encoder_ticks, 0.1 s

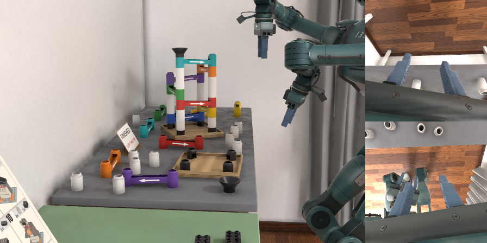R joints 119 58 -91 115 -66 104 -120, 371 -239 321, 0 0 -100, 0 -100 0, 46. L joints 90 -10 -105 107 -115 76 -87, 295 -144 80, 29 -17 -94, 50 87 0, 52. Torso joints 302. Base. Camera 809 1622 486, -7 -97 -22, -100 7 -1
3402,2702,1012,3351,1301,3237,683,46,3068,1936,855,3271,737,2917,1058,52,302,0,0,2048

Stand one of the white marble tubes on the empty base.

3402,2702,1012,3351,1301,3236,683,46,3061,1936,847,3268,727,2906,1055,52,302,0,0,2048
